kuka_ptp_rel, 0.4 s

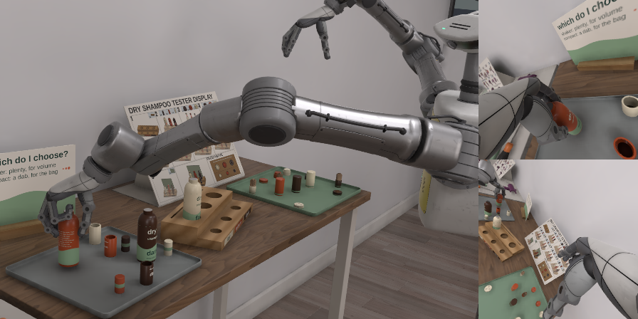R joints 62 99 -16 119 105 -88 32, 500 -398 1276, 0 0 -100, 97 24 0, 104, tips 9 -10 133, 25 112 135, 6 113 135, -11 113 131. L joints 96 48 -120 66 83 -37 69, 866 351 932, -1 0 -100, -96 -30 1, 36, tips 14 -25 134, 27 -78 135, 7 -76 134, -11 -44 65. Torso joints 679. Base. Camera 213 1503 1497, 23 -93 -28, -96 -26 7

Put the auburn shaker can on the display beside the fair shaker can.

R: PTP_REL {A1 0.33, A2 -0.33, A3 -0.12, A4 -0.17, A5 -0.15, A6 -0.36, A7 0.06}
L: PTP_REL {A1 4.68, A2 1.77, A3 3.59, A4 5.11, A5 5.44, A6 0.51, A7 -14.59}
L: GRIP(21.9)
L: SET_thumb({thumb_x -1.0, thumb_y 5.0, thumb_z 2.1})
L: SET_index({index_x -0.4, index_y -3.2, index_z 1.8})
L: SET_middle({middle_x 0.0, middle_y -3.8, middle_z 1.9})
L: SET_ring({ring_x 0.0, ring_y -1.9, ring_z -4.0})
SET_torso({t1 -0.9})
